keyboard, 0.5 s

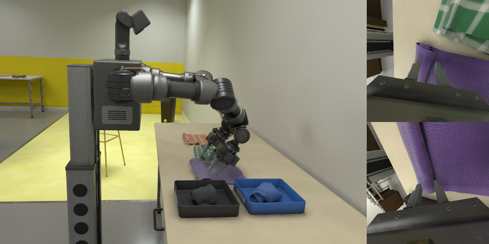R 162 512 1281, -57 82 -6, 81 58 8, 31. L 140 512 1483, -57 82 -5, 81 57 9, 34. Base. Camera 1385, 1 22 98, 100 -5 0

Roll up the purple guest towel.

R> a18 r17 s1 i2 l19 z5 L> a18 r17 s2 i2 l19 z5
